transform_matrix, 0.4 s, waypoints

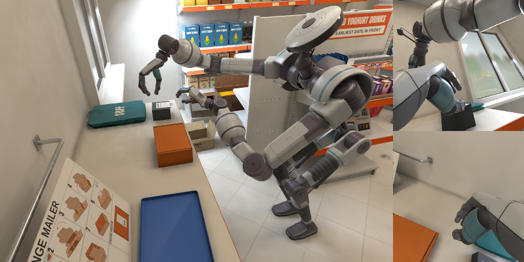R 890 -194 1047, 0 25 -97, 100 -1 -1, 20, tips 22 38 153, 30 78 155, 6 78 154. L 709 -379 913, 68 -62 -39, -48 3 -88, 29, tips 22 -33 153, 29 -83 155, 6 -83 154. Base. Camera 916 999 1509, -18 -84 -52, -97 23 -3
right matrix: 0.010 1.000 -0.003 0.890 0.968 -0.009 0.250 -0.194 0.250 -0.005 -0.968 1.047; gripper: 0.020; thumb: 0.022 0.038 0.153; index: 0.030 0.078 0.155; middle: 0.006 0.078 0.154
left matrix: -0.560 -0.480 0.676 0.709 -0.781 0.035 -0.623 -0.379 0.276 -0.877 -0.394 0.913; gripper: 0.029; thumb: 0.022 -0.033 0.153; index: 0.029 -0.083 0.155; middle: 0.006 -0.083 0.154
base: 0.000 0.000 0.000

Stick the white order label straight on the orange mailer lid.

right thumb: 0.022 0.038 0.154
left matrix: -0.580 -0.421 0.697 0.736 -0.778 0.031 -0.628 -0.380 0.243 -0.906 -0.346 0.882; gripper: 0.030; thumb: 0.021 -0.032 0.153; index: 0.029 -0.083 0.154
